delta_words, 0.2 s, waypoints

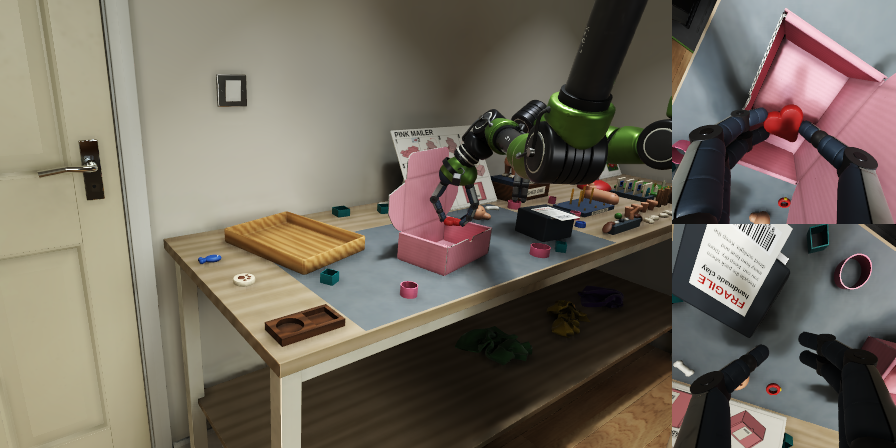R 546 348 1341, 1 100 0, -41 0 -91, 33, tips 0 -25 146, 12 24 146, -12 24 147. L 307 363 1148, 0 100 -1, -93 0 37, 32, tips 0 25 145, 12 -26 147, -12 -23 146. Base. Camera 1277, 1 32 95, 100 -3 0

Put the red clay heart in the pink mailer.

R right 0 open 1t500500500i500500500m500499500 L right 31 down 6 away 51 cw 13 close 15t500492498i500507498m500507498 B500500500
